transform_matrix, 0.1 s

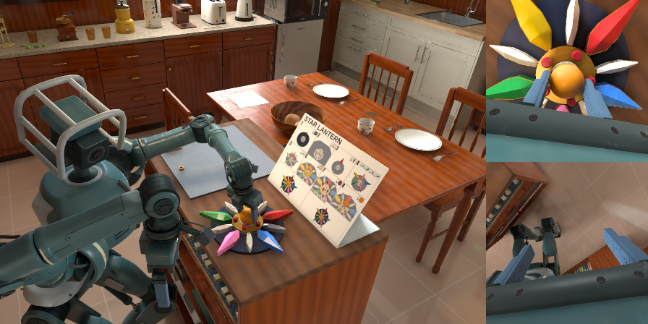R 329 -349 280, 0 0 -100, 0 -100 0, 110. L 494 101 63, 14 17 -97, 78 -63 0, 51. Base. Camera 470 -877 911, 0 83 -55, 100 1 2
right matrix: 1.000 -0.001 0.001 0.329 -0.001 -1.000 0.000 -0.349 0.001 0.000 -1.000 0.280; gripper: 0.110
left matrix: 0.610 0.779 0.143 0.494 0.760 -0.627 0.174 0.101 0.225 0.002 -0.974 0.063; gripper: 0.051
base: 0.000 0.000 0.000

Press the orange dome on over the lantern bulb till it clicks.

right matrix: 1.000 -0.001 0.000 0.330 -0.001 -1.000 -0.001 -0.349 0.000 0.001 -1.000 0.280
left matrix: 0.613 0.779 0.134 0.494 0.760 -0.627 0.170 0.101 0.216 -0.003 -0.976 0.048; gripper: 0.041
